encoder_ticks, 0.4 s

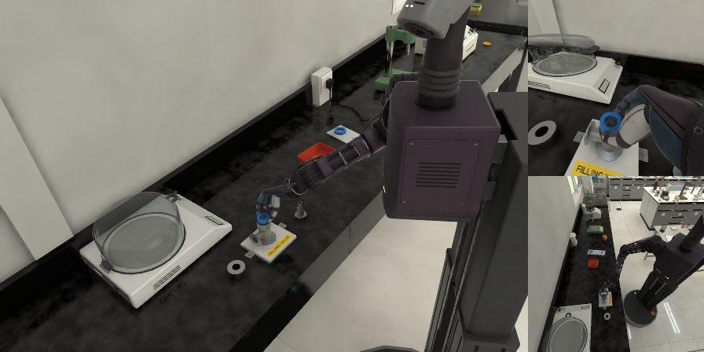R joints -3 48 -32 109 -2 -42 107, 445 -221 103, 36 46 -81, 80 -60 0, 20, tips 13 16 104, 12 61 105, 5 37 56, -8 35 49, -18 35 45. Torso joints 840. Base. Camera 181 689 970, 21 -77 -60, -98 -18 -10
2017,2598,1687,3286,2022,1565,3264,20,13,16,104,12,61,105,5,37,56,-8,35,49,-18,35,45,840,0,0,2048

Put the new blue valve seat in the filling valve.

2016,2590,1686,3273,2014,1574,3263,5,13,22,103,14,56,104,5,37,56,-8,35,49,-18,35,44,840,0,0,2048
